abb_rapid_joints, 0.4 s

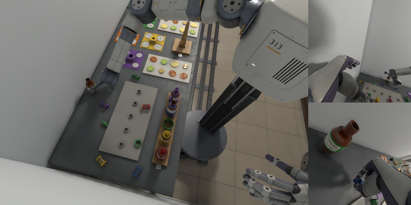R joints 48 68 -83 79 54 -87 120, 380 -581 31, -26 8 -96, -24 -97 -2, 2, tips 14 33 124, 17 57 126, 6 44 70, -10 40 62, -21 39 55. L joints 15 24 8 131 85 -75 24, 425 113 413, -9 -85 -52, -85 34 -41, 96, tips 15 11 123, 21 -104 125, 4 -104 125, -13 -105 122, -28 -103 103. Torso joints 852. Base. Camera 662 -72 860, -37 -27 -89, -67 74 5
T_ROB_R: MoveAbsJ [48.0,68.0,-82.6,79.0,54.5,-87.0,120.1], vmax, fine, tool0;
T_ROB_R: g_MoveTo 2.0;
T_ROB_R: Set_thumb [14.2,33.3,124.0];
T_ROB_R: Set_index [17.1,56.6,125.7];
T_ROB_R: Set_middle [6.0,43.9,69.7];
T_ROB_R: Set_ring [-9.7,40.1,61.7];
T_ROB_R: Set_little [-20.6,39.1,55.3];
T_ROB_L: MoveAbsJ [14.8,24.4,8.2,131.4,85.4,-74.7,23.8], vmax, fine, tool0;
T_ROB_L: g_MoveTo 96.0;
T_ROB_L: Set_thumb [15.1,10.9,123.4];
T_ROB_L: Set_index [21.1,-103.7,124.9];
T_ROB_L: Set_middle [4.0,-104.4,125.3];
T_ROB_L: Set_ring [-12.5,-104.9,121.6];
T_ROB_L: Set_little [-28.2,-103.2,102.9];
Set_torso [851.5];
Set_base [0.0,0.0,0.0];

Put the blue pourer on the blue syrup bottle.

T_ROB_R: MoveAbsJ [53.3,71.3,-78.0,79.2,68.2,-95.0,95.1], vmax, fine, tool0;
T_ROB_R: g_MoveTo 0.0;
T_ROB_R: Set_thumb [17.4,50.0,118.1];
T_ROB_R: Set_index [18.6,39.7,118.9];
T_ROB_R: Set_middle [6.0,44.0,64.9];
T_ROB_R: Set_ring [-9.6,40.9,57.0];
T_ROB_R: Set_little [-20.9,40.1,52.1];
T_ROB_L: MoveAbsJ [14.9,24.3,8.1,131.3,85.3,-74.7,23.9], vmax, fine, tool0;
T_ROB_L: Set_thumb [15.1,11.3,123.5];
T_ROB_L: Set_index [21.1,-103.4,124.5];
T_ROB_L: Set_middle [3.9,-104.6,125.3];
T_ROB_L: Set_little [-28.2,-103.3,103.2];
